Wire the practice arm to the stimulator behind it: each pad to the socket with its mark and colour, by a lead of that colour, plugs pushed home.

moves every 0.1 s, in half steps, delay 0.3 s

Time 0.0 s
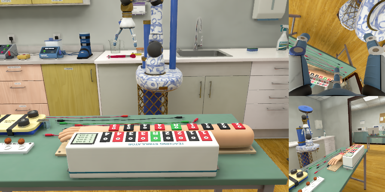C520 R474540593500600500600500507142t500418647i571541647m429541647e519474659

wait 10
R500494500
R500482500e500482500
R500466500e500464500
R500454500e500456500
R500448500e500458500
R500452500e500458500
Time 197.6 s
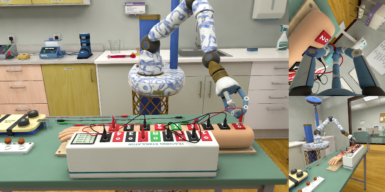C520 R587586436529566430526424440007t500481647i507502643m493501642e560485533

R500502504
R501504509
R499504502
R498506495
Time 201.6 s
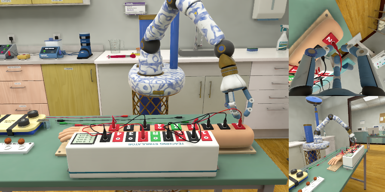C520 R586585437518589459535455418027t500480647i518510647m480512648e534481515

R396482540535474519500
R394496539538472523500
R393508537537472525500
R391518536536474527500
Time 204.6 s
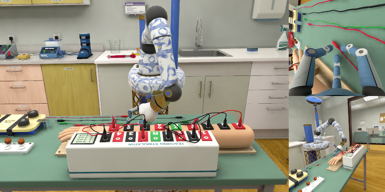C520 R481616471431568525564573477025t500480647i517510647m482510647e510503493

R500510500
R500508500
R499508502m500501500
hold
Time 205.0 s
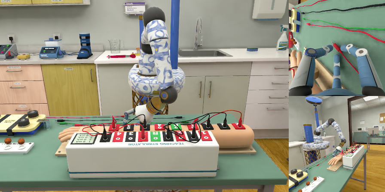C520 R479618471431568524564573478024t500480647i517509647m483509647e509505493

Ri500503501m500503501
R497504501i500504501m500504501
Rm500505501
Rt500505500i493499501m507499501
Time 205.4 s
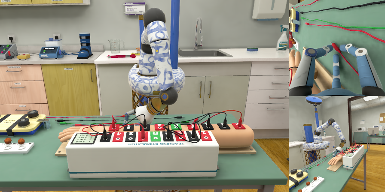C520 R479619471431568524564573477022t500480647i517507646m483507646e510505492

Ri488496495m512496495
Ri490496495
Ri493497496
Ri495499498m505499498
Ri494499498
Ri493499497m506499498
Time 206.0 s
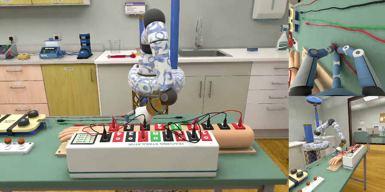C520 R479620471431568524564573478007t500485647i509504643m491504643e509505492

Ri492499497m507498497
Rm508498497
hold
hold
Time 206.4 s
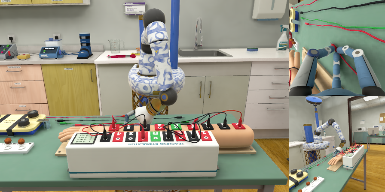C520 R479620471431568524564573478006t500485647i508503643m491504643e509505492

R500484500
R501466498
R504444495497504497500
R511426490497510492500
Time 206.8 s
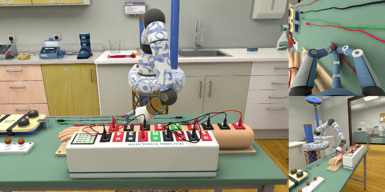C520 R479618471431568524564573478006t500485647i508503644m492503644e509504493

R526412476493520482500
R539404460486532472500
R545408452481538468500
R549416447480538465500
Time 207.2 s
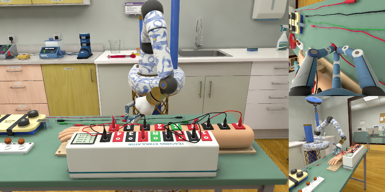C520 R483601468441576528568565467006t500485647i508503644m492503644e506493499

R550424445477538466500
R548430444475538467500
R546436444470538469500
R547442442469536471500
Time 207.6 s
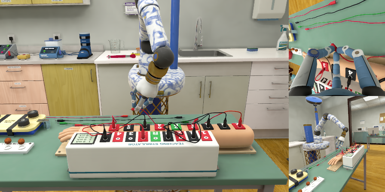C520 R493586459466590528569544442006t500485647i508503644m492503644e500484506

R548446440466536472500
R546450439464534473500
R546456439460532476500
R547460437457532477500
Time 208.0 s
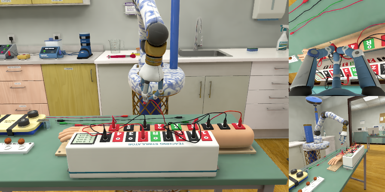C520 R504573446491599511556514419006t500485647i508503644m492503644e497478512

R546466435455530478500
R544474434454528480500
R542480433452526484500
R542486433450524485500
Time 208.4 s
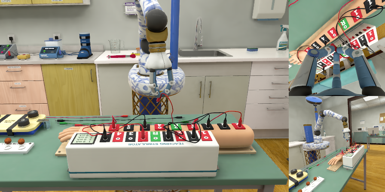C520 R516564430508597477533475409006t500485647i508503644m492503644e497473518

R539498434446520488500
R537508435447516490500
R533526444454512491500
R525542456462508492500
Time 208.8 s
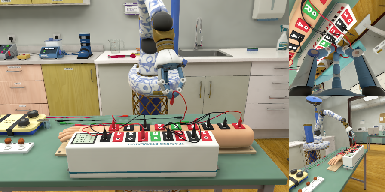C520 R523562416510584446517445418006t500485647i508503644m492503644e503471520

R515550476477504497500
R506548492
R500538500
R499526502498500499500
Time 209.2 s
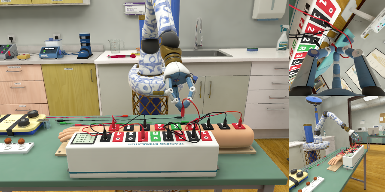C520 R529568406510567426509425434006t500485647i508503644m492503644e515476515

R499514502
hold
hold
Rt500496500i490496495m510496495
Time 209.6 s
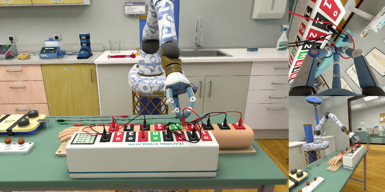C520 R529575406510566425509425435006t500485647i508503644m492503644e517478512

Ri488495492m512495492
hold
Ri489498493m511498493
Ri489500495
Rm511499495
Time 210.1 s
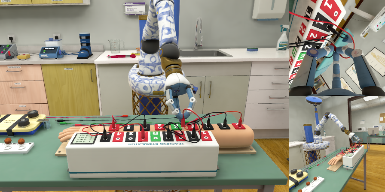C520 R529575406510566425509425435007t500481647i508500643m492501643e517478512

hold
hold
hold
R504508502
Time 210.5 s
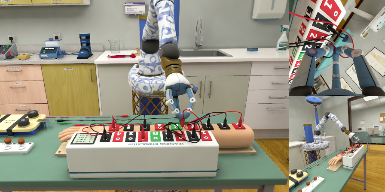C520 R529575406510566425509425435007t500481647i508500643m492501643e517478512

R509516504
R507526503
R502532501
R500526500
